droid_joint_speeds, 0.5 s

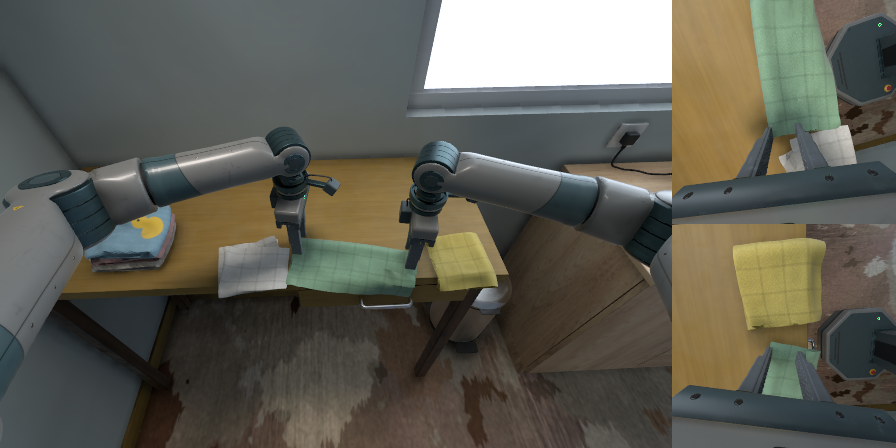R joints 66 40 -80 106 70 -90 -14, 570 -201 867, 1 -1 -100, -98 20 -1, 44. L joints 72 21 -86 89 73 -87 -31, 623 59 868, 0 0 -100, -99 16 0, 41. Torso joints 766. Base. Head -3 49. Camera 135 -5 1488, 66 -3 -75, -5 -100 0

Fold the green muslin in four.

[-0.04, -0.01, -0.01, -0.03, -0.04, 0.04, -0.01, 0.66, -0.04, -0.01, -0.01, -0.03, -0.03, 0.03, -0.02, 0.68, 0.000, 0.000, 0.000, 0.000, 0.00, 0.00]
